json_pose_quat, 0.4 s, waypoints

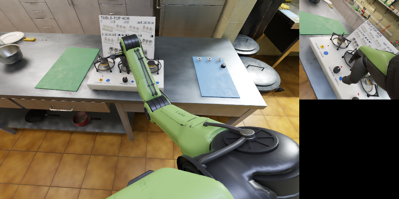R 686 -157 183, -2 0 -100, 100 -1 -2, 34, tips 15 13 124, 15 80 126, 6 43 74, -10 40 66. Base. Head -26 54. Camera 116 -30 672, 52 -25 -81, -44 -90 0
{"arm": {"position": [0.686, -0.157, 0.183], "rotation": [0.006, -0.711, -0.703, 0.007], "gripper": 0.034, "thumb": [0.015, 0.013, 0.124], "index": [0.015, 0.080, 0.126], "middle": [0.006, 0.043, 0.074], "ring": [-0.010, 0.040, 0.066]}, "base": [0.000, 0.000, 0.000], "head": [-0.451, 0.951]}

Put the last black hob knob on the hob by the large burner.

{"arm": {"position": [0.686, -0.160, 0.183], "thumb": [0.015, 0.014, 0.124], "middle": [0.006, 0.044, 0.074]}, "base": [0.006, 0.000, -0.173]}
